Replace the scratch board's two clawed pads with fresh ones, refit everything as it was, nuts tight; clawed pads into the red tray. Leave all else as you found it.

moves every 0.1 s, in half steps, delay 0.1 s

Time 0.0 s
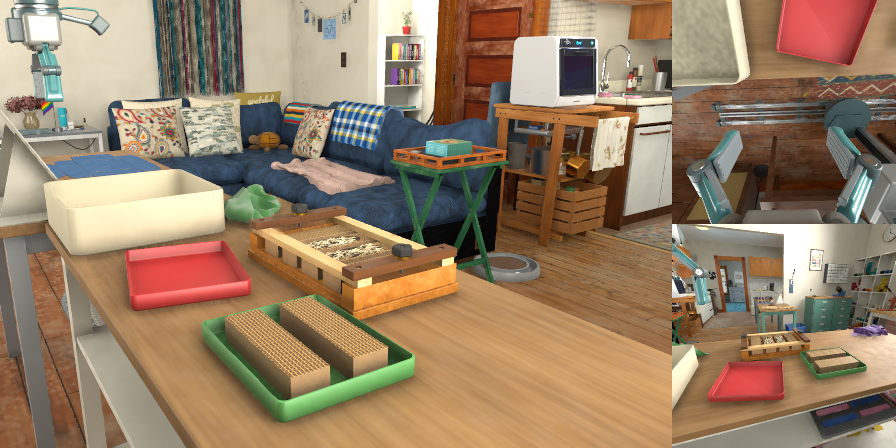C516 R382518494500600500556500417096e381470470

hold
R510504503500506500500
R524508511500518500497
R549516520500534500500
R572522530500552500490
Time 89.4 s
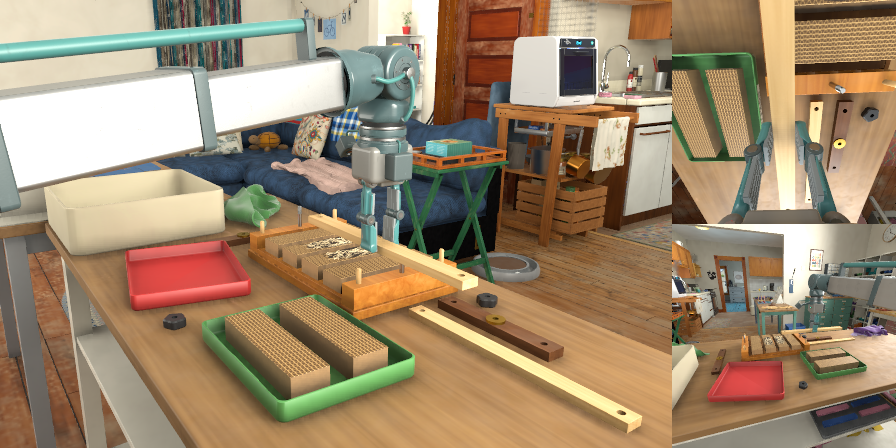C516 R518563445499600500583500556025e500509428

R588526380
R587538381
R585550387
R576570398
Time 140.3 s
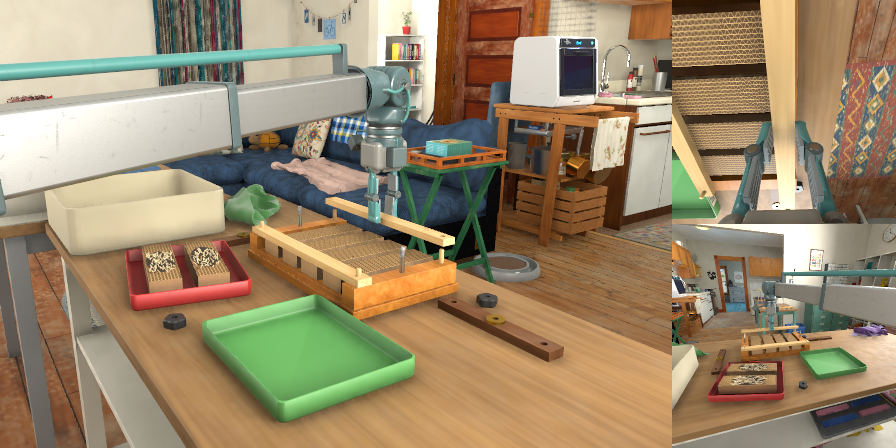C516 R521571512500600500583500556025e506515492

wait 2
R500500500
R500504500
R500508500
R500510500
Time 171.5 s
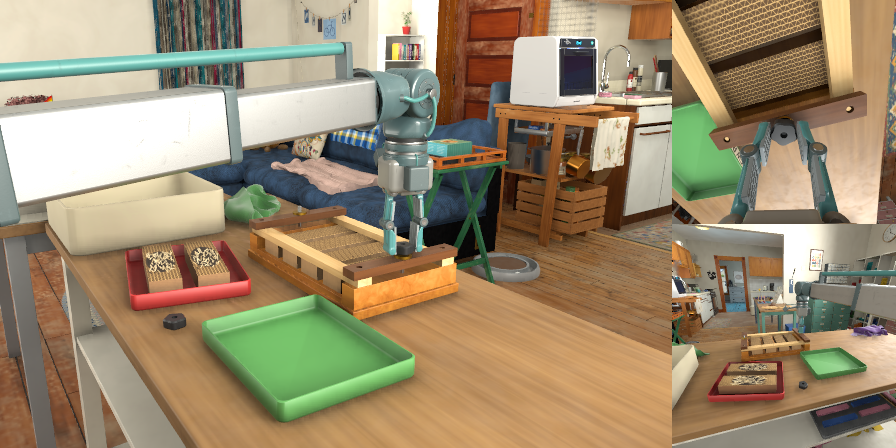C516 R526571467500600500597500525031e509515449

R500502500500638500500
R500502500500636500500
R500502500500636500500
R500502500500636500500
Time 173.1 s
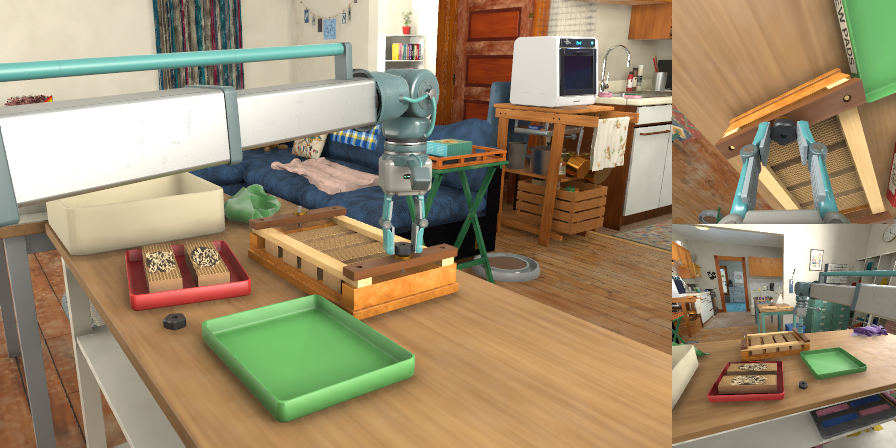C516 R526571467500600500400500504031e509516450

R502502501500588500500
R502502501500552500500
R502502501500526500500
hold
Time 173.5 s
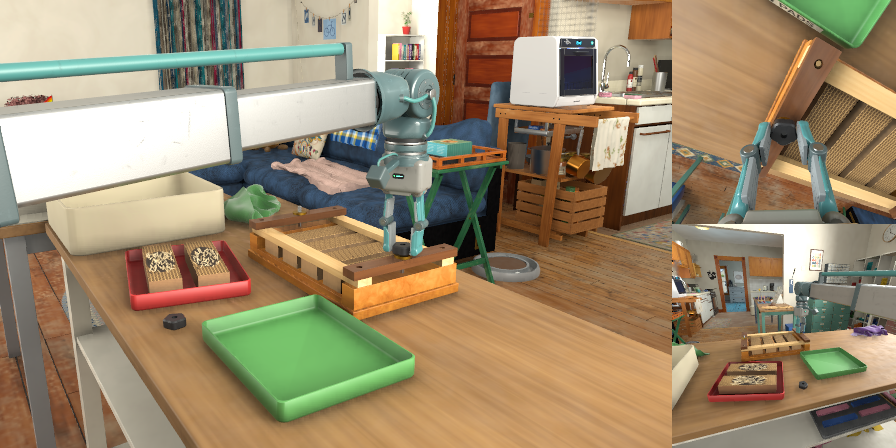C516 R526571467500600500413500549031e509516450

hold
hold
R500502500500496500510
R500500500500492500509
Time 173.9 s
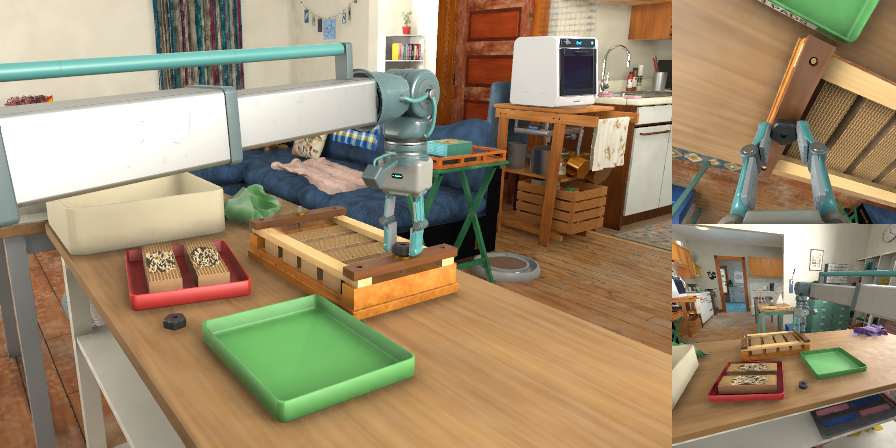C516 R526571467500600500415500553031e509516450

R500500500500472500500
R500500500500448500500
R500500500502414501500
R500500500502388501500
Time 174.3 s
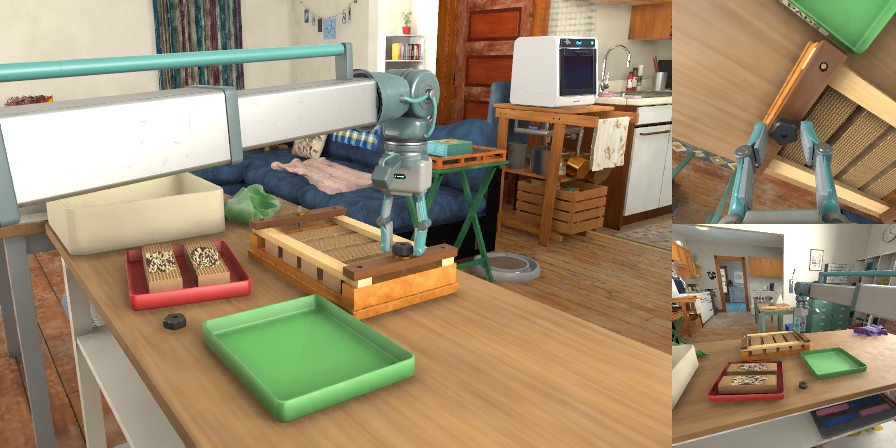C516 R526571467500600500406500534040e509516450

R500500500500372500500
R500500500500366500500
R500500500500364500500
R500500500500362500500
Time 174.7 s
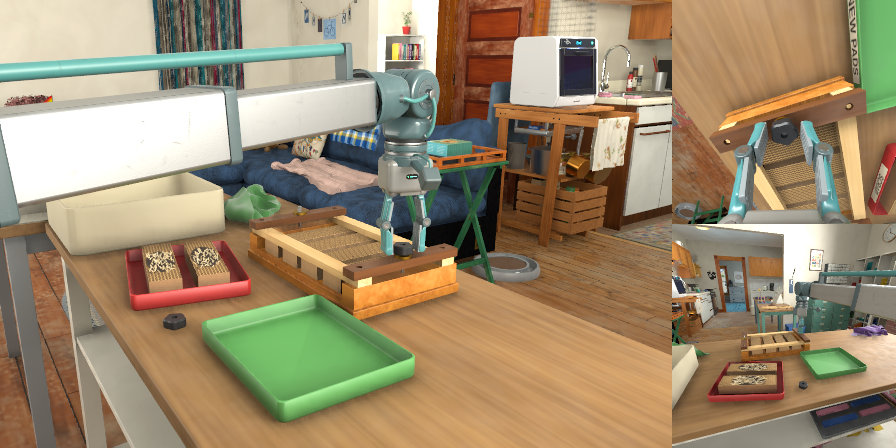C516 R526571467500600500408500460040e509516450

R500500500500362500500
R500500500500364500500
R500500500500364500500
R500500500500364500500
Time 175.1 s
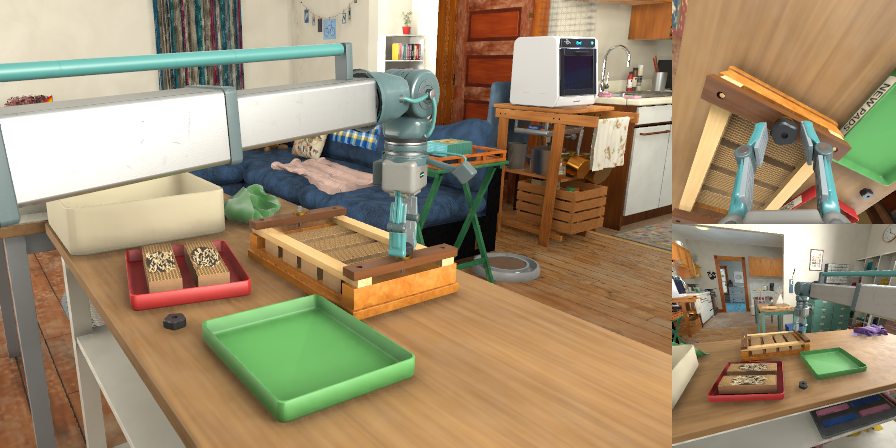C516 R526571467500600500468500405040e509516449

R500500500500364500500
R500500500500364500500
R500500500500364500500
R500500500500364500500
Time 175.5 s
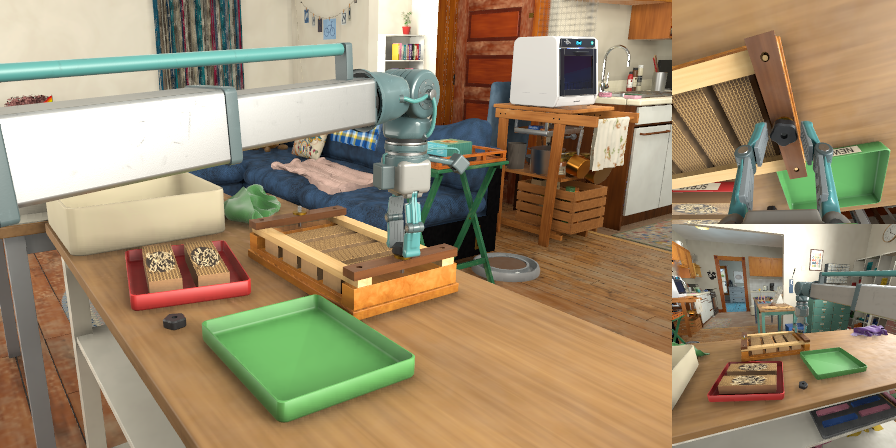C516 R526571467500600500548500412040e509516449

R500500500500364500500
R500500500500362500500
R500500500500362500500
R500500500500364500500
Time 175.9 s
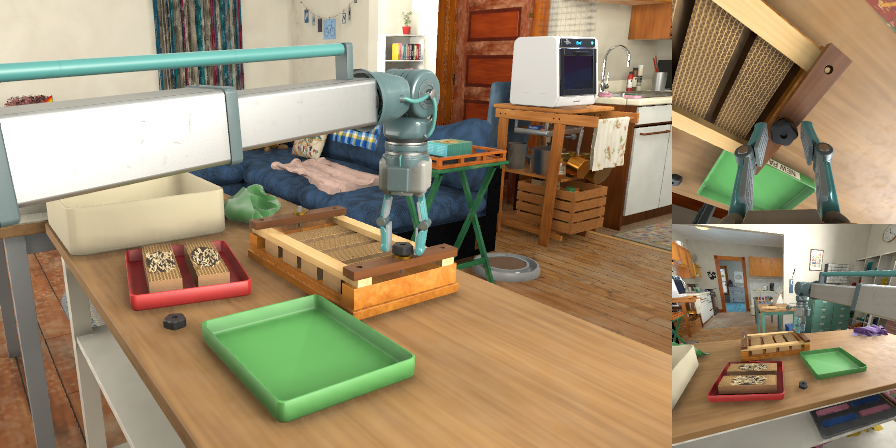C516 R526571467500600500597500477040e509516449

R500500500500364500500
R500500500500364500500
R500500500500364500500
R500500500500364500500
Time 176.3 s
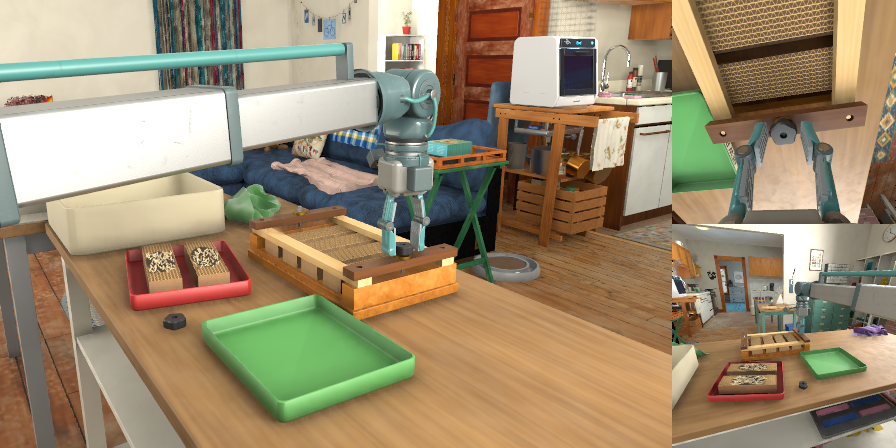C516 R526571467500600500583500556040e509516449

R500500500500364500500
R500500500500364500500
R500500500500364500500
R500500500500366500500
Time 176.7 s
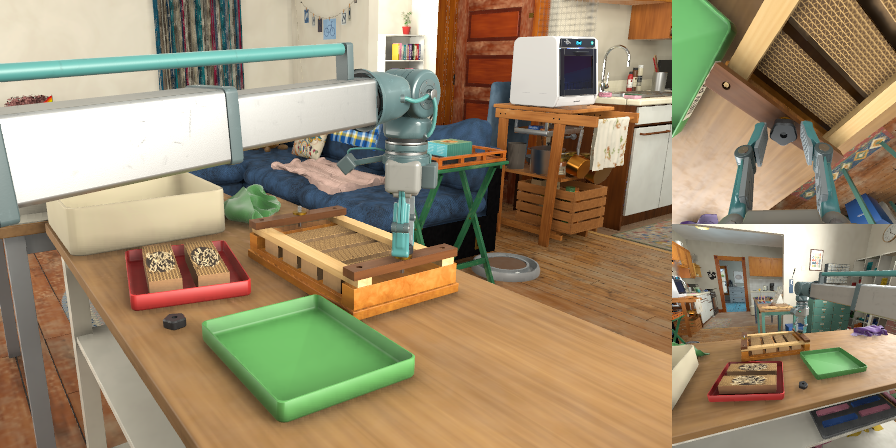C516 R526571467500600500515500599040e509516450

R500500500500386500500
R500500500500416500487
R500500500500470500500
R500500500500524500500
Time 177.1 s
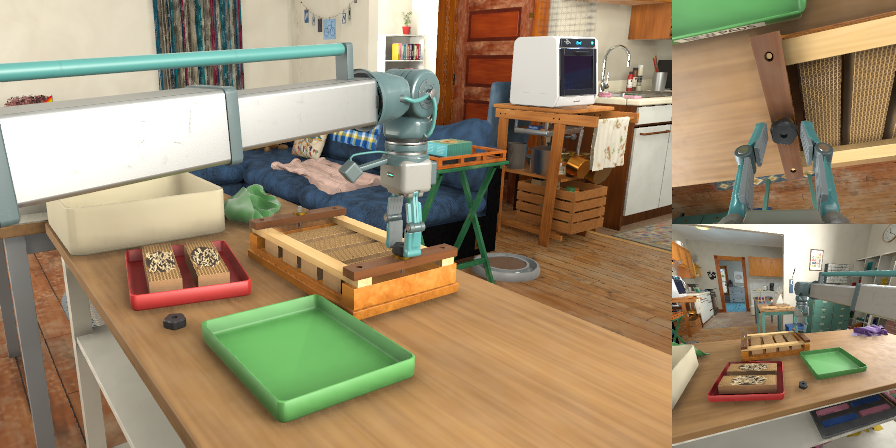C516 R526571467500600499453500588040e509516450

R500500500500578500500
R500500500501612498500
R500500500501630498500
R500500500501636498494
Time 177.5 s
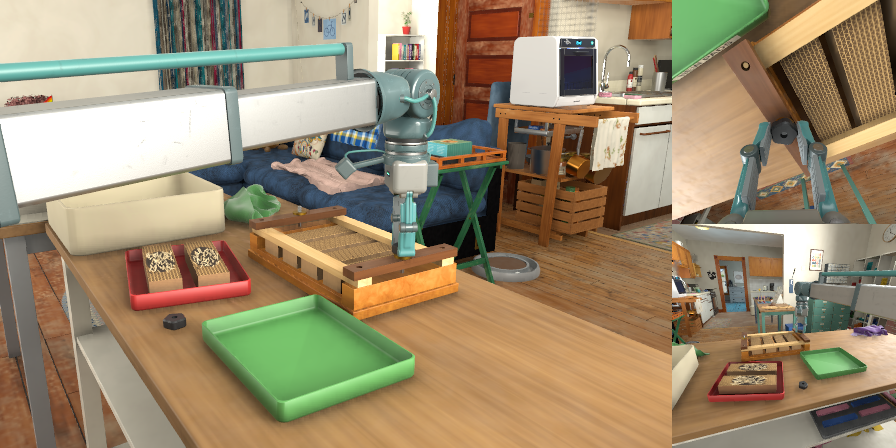C516 R526571467500600500497500600031e509516450

R500500500500636500500
R500500500500638500500
R500500500500638500500
R500500500500638500500
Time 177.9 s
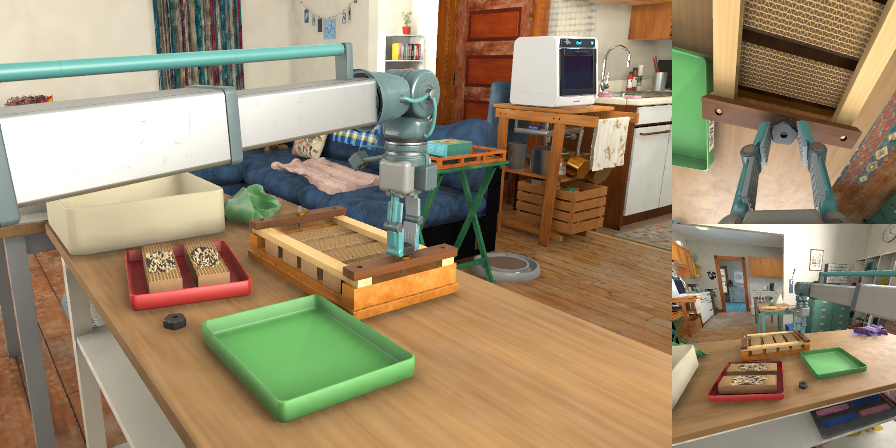C516 R526571467500600500572500570031e509516450

R500500500500636500500
R500500500501636498500
R502500501501636498500
R502500501500638500500
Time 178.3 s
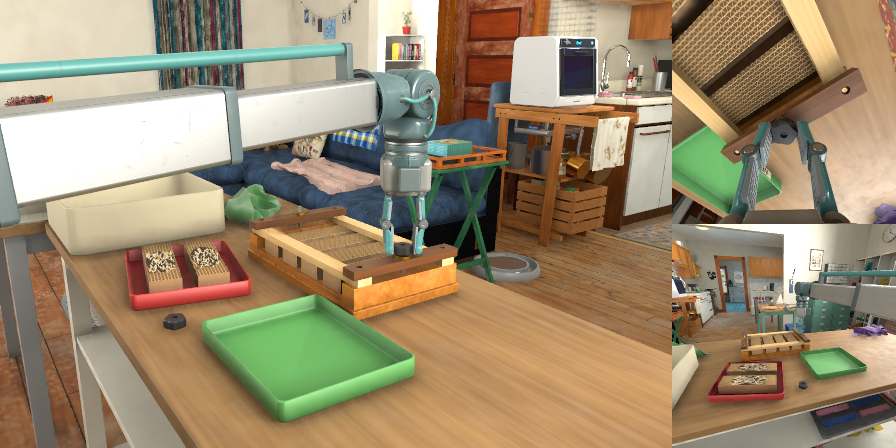C516 R526571467500600500600500494031e509516449

R502500501500638500500
R502500501500638500500
R502500501500636500500
R502500501500636500500
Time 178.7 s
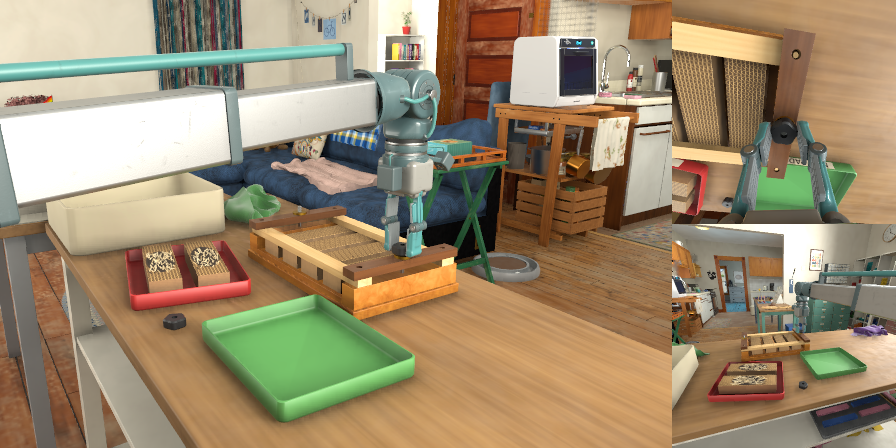C516 R526571467499600500563500422031e509516449

R502500501498636499500
R502500501498638499500
R502500501498638499500
R502500501498638499500
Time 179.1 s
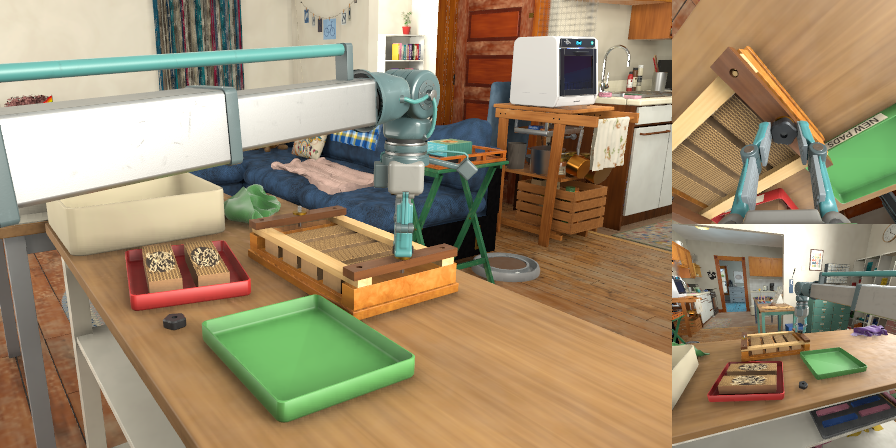C516 R526571467500600500485500401031e509516449

R502500501498638499500
R502500501500636500500
R502500501500636500500
R503500499500636500500
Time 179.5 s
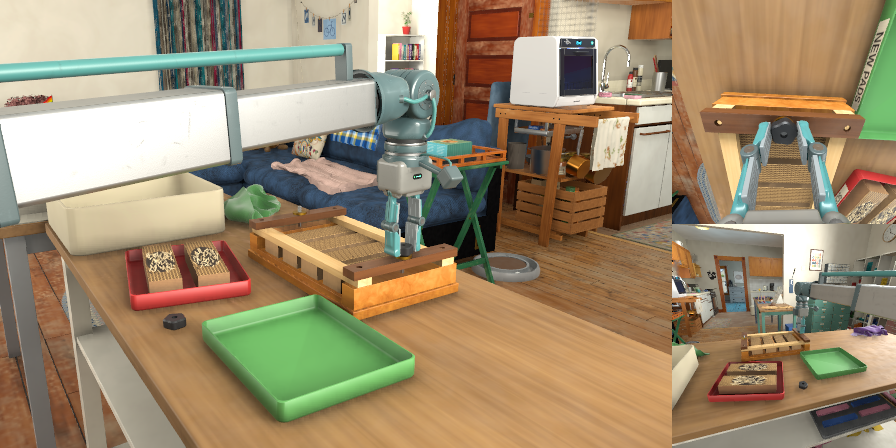C516 R526571467500600500417500445031e509516450

R501500498500638500500
R500500500500634500500
R500500500500614500500
R500500500500588500500
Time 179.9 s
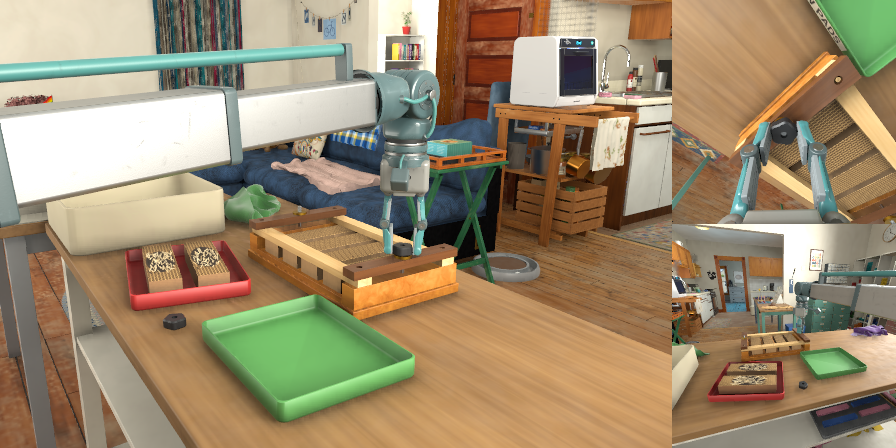C516 R526571467500600500403500523031e509516449

R500500500500554500500
hold
hold
hold
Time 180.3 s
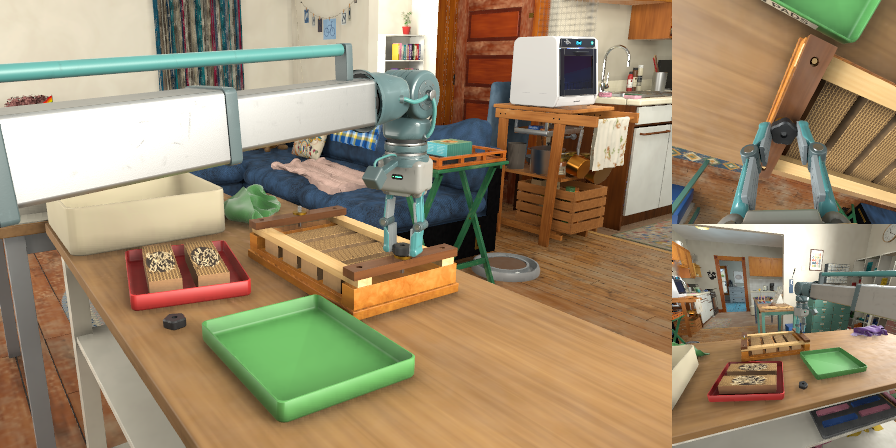C516 R526571467500600500415500552031e509516449

hold
R500500500500498500510
R500500500500492500509
R500500500500474500500
R500500500500448500500
R500500500500414500500
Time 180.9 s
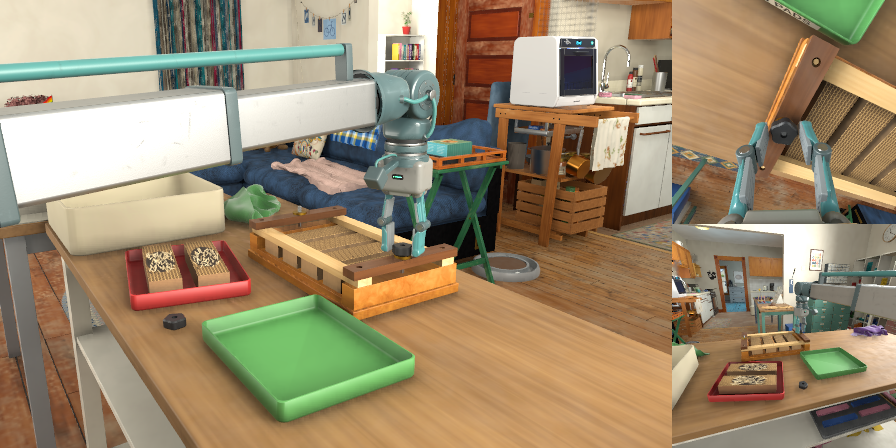C516 R526571467500600500412500548040e509516450

R500500500500388500500
R500500500500372500500
R500500500500366500500
R500500500500364500500
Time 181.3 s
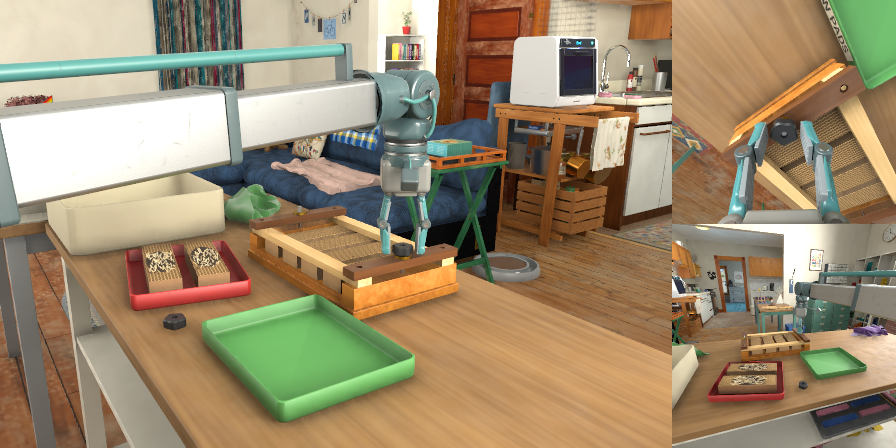C516 R526571467500600500401500489040e509516449

R500500500500364500500
R500500500500364500500
R500500500500364500500
R500500500500362500500
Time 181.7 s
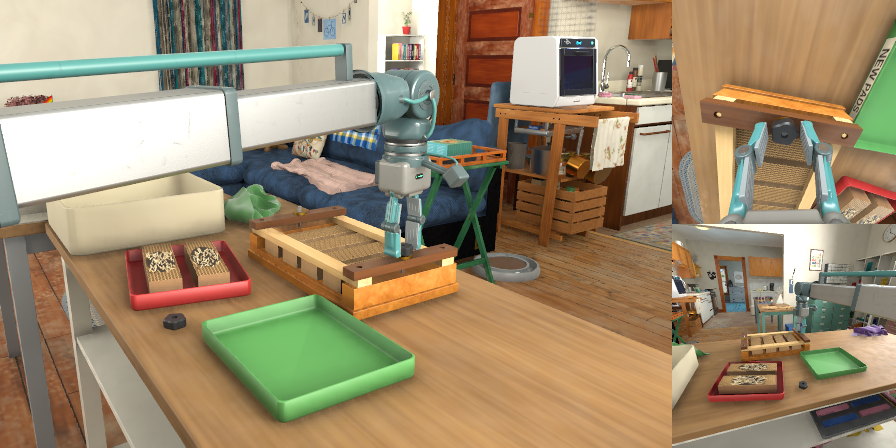C516 R526571467500600500440500420040e509516449

R500500500500362500500
R500500500500364500500
R500500500500364500500
R500500500500364500500
